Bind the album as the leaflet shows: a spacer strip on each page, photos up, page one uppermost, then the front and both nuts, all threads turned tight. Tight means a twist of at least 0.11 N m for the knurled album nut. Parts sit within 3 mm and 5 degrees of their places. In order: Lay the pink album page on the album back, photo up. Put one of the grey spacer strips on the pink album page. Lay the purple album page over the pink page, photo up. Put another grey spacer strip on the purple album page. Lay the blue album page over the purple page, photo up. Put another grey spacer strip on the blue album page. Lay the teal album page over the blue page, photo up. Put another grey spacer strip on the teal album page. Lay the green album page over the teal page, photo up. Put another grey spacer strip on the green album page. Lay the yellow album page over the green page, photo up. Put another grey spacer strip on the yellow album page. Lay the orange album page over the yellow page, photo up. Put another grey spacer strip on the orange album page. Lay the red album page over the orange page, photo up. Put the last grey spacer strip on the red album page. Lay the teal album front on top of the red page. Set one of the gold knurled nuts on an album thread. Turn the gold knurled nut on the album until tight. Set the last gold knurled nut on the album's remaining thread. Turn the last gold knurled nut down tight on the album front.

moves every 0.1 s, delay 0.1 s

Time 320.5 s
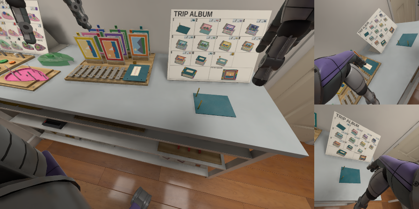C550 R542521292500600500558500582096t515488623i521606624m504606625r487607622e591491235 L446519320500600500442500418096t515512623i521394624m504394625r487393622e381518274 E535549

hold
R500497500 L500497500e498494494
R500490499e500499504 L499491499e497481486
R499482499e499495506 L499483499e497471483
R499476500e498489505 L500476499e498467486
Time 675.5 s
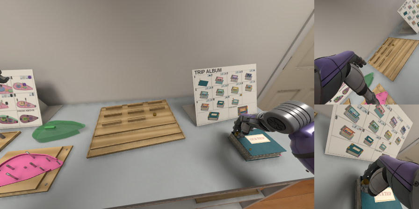C536 R589598329500600500539500592014t515533624i523561625m506562625r490542556e610569240 L413523290500600500484500401096t515512623i521394624m504394625r487393622e377514211 E509536

R500499500500496499500i500502500m500500499r500499501
R500500500500480500500t501499500i500502500m500500499
R501500499500467500500t501498500i500503500m500501500
R501500499499458500500i500503500m500502500
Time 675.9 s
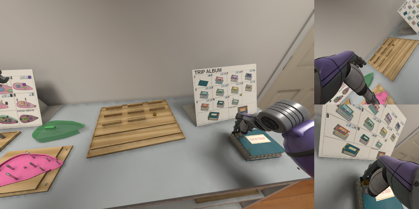C537 R589598329501600500538500592018t515531624i523563625m506564625r490541557e610570240 L413523290500600500484500401096t515512623i521394624m504394625r487393622e377514211 E509536

R501500500499453500500t500498500i500502500
R501500501500451501500
R501500501501454501500r500500501
R501500501501460501500t500499500r500499504
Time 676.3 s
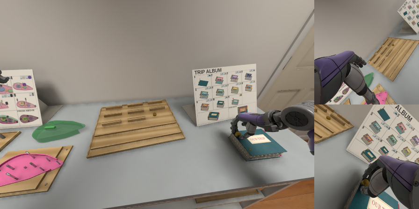C536 R589598329501600499472501596022t515529624i523566625m506566625r490541557e614564236 L413523290500600500484500401096t515512623i521394624m504394625r487393622e377514211 E509536

R500499500500472501500i500501500r500499506
R499499500500487500500t500499500m500501500r500499506
Rr500500504
Rr500500503
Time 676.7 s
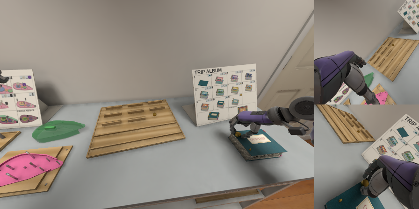C537 R589598329500600500436500576023t515528624i523566625m506566625r490540563e612564240 L413523290500600500484500401096t515512623i521394624m504394625r487393622e377514211 E509536

hold
R502501500500488500500
R503501500499467500500
R502501500499453500500t500499500m500501500
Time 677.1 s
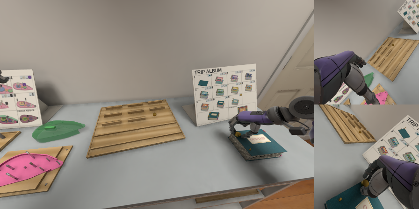C536 R589598329501600500430500572024t515528624i523567625m506567625r490540566e612564242 L413523290500600500484500401096t515512623i521394624m504394625r487393622e377514211 E509536

R501500501500453500500t501505499i500498499m500498499r500500499
R500499501500464500500t500500501i500499500m500499500r500500501
R499499500499482500500t500502501i500497501m500497501
Rt500502501m500497501r500500501
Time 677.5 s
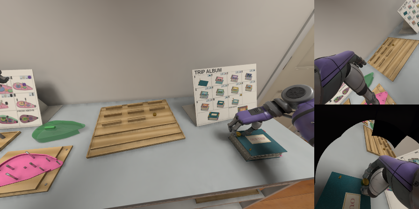C537 R590598329500600501401500517021t515530624i523565625m506566624r490540566e604561257 L413523290500600500484500401096t515512623i521394624m504394625r487393622e377514211 E509536

Rt500504500i500495500m500496500
Rt500505500i500493500m500495500
Rt500503500i500498500m501500500
Rt501509497i499495498m500496498r500500498
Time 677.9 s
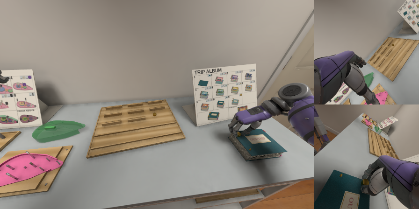C536 R590598329500600500401500512017t515531625i524563626m506563626r490540567e603560259 L413523290500600500484500401096t515512623i521394624m504394625r487393622e377514211 E509536

Rt502518493i498491496m500493496r500500497
Rt502524490i498487495m499489495r500500497
Rt502522491r500500497
Rm500489496r500500497
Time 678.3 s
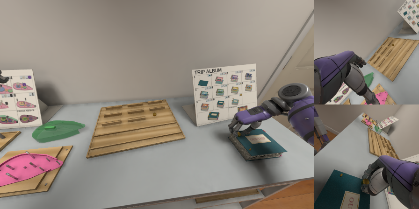C537 R590598329500600500401500512013t515534624i524562625m506562625r490540564e603560259 L413523290500600500484500401096t515512623i521394624m504394625r487393622e377514211 E509536

Rr500500497
Ri497488496m500489495r500500497
hold
Rr500501497
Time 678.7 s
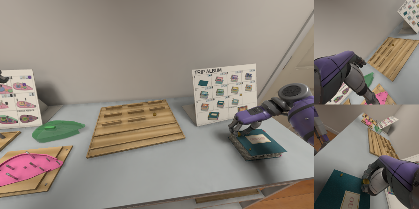C537 R590598329500600500401500512013t515534624i524561625m506562625r490540560e603560259 L413523290500600500484500401096t515512623i521394624m504394625r487393622e377514211 E509536

hold
R500500500
R500502500t503522492r500501499
R499504500
R499506500500501500500
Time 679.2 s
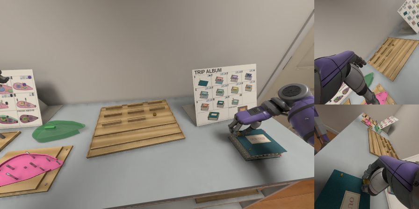C536 R590599329500600500401500512012t515534624i524561625m506562625r490542557e603560259 L413523290500600500484500401096t515512623i521394624m504394625r487393622e377514211 E509536

R500506500500502500500r500501499
R500505500500502500500
R500505500500506500500
R500504500500513500500
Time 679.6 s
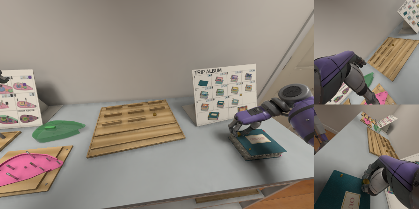C536 R590599329501600500401501515012t514534624i524561625m506562625r490543556e604561259 L413523290500600500484500401096t515512623i521394624m504394625r487393622e377514211 E509536

R500504500500518500500
R500504500500519501500
R501504500500520501500t508522492
R501504500500520500500
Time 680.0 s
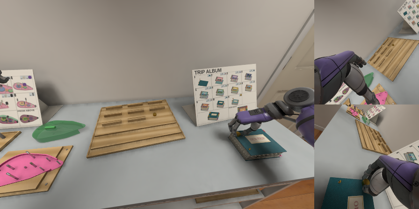C536 R590599329500600500408500539013t511534623i524560625m506562625r490543556e607563252 L413523290500600500484500401096t515512623i521394624m504394625r487393622e377514211 E509536

R501504500500519500500
R501503500500519501500t511522492m499488495
R501504500500520501500
R501504499500520500500
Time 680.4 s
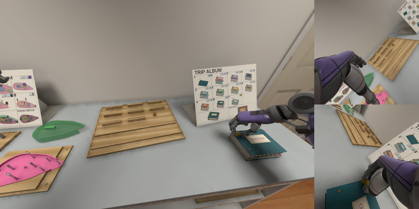C536 R590598329500600500423500563013t510534623i524560625m506563625r490543556e610564245 L413523290500600500484500401096t515512623i521394624m504394625r487393622e377514211 E509536

R500504499500520500500t513522492i498488496
R500504499500520500500
R500504499500515500500
hold
